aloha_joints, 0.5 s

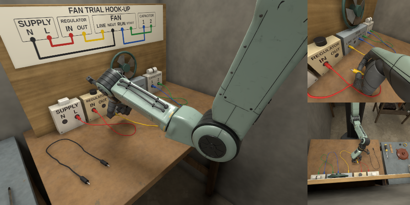R joints -24 7 100 -30 -84 95, 614 137 59, 33 28 -90, 43 -89 -12, 0, tips 22 41 128, 25 66 130, 8 54 76, -13 52 68. Torso joints 694. Base. Camera -18 317 465, 75 -46 -48, -54 -84 -4
[-0.423, 0.127, 1.737, -0.526, -1.463, 1.661, 0.00, 0.022, 0.041, 0.128, 0.025, 0.066, 0.130, 0.008, 0.054, 0.076, -0.013, 0.052, 0.068, 0.694, 0.000, 0.000, 0.000]

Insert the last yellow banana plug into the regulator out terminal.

[-0.441, 0.331, 1.474, -0.614, -1.599, 1.980, 0.00, 0.024, 0.050, 0.124, 0.026, 0.057, 0.125, 0.008, 0.054, 0.076, -0.013, 0.051, 0.067, 0.694, 0.000, 0.000, 0.000]
